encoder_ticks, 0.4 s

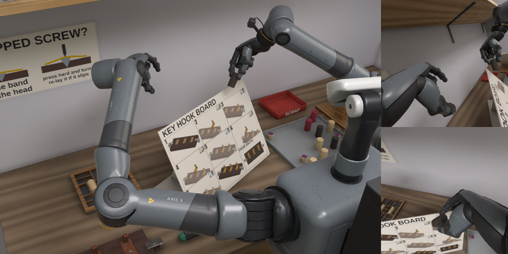R joints 79 53 -40 98 86 -90 79, 602 -46 1095, -24 50 -83, 95 -7 -31, 9, tips 16 27 124, 25 61 125, 6 45 64, -13 42 57. L joints 60 84 -31 98 119 -51 0, 635 230 1126, 19 -51 -84, -77 45 -45, 39, tips 17 -9 124, 27 -84 125, 6 -44 75, -13 -40 67. Torso joints 518. Base. Camera -441 627 1793, 72 -35 -60, -43 -90 1
2950,2646,1598,3168,3026,1026,2950,9,16,27,124,25,61,125,6,45,64,-13,42,57,2735,3001,1700,3166,3397,1473,2050,39,17,-9,124,27,-84,125,6,-44,75,-13,-40,67,518,0,0,2048

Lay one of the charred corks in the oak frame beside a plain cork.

2991,2505,1615,3008,3069,1100,2863,0,18,38,121,24,51,122,6,44,64,-13,41,57,2693,2959,1773,3195,3540,1495,1910,39,17,-8,124,27,-83,125,6,-44,75,-13,-40,66,518,0,0,2048
